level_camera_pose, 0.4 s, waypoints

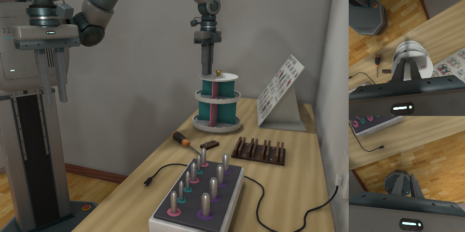R -282 184 672, 0 100 0, -74 0 -67, 22. L 136 223 1224, 0 100 0, 67 0 75, 18. Base. Camera 456, 0 32 95, 100 1 0
R430546418500600500426500433022 L534556556500600500567500575018 B500500500

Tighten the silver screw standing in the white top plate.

R429546418500600500426500433022 L534556556500600500471500596018
